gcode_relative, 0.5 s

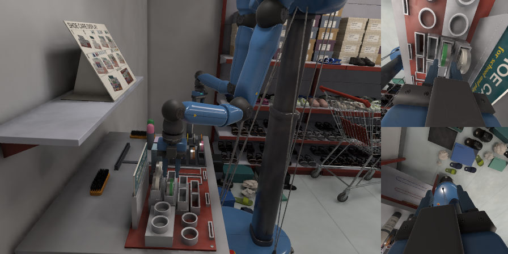R 295 -484 927, 1 0 -100, -79 -62 -1, 59. L 419 471 965, 0 0 -100, 100 0 0, 31. Base. Camera 381 1239 1421, -2 -94 -35, -100 0 5

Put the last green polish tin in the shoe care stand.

T2 G91 G1 X-23.5 Y-103.1 Z25.4 A0.1 B-0.4 C0.0 S33.6
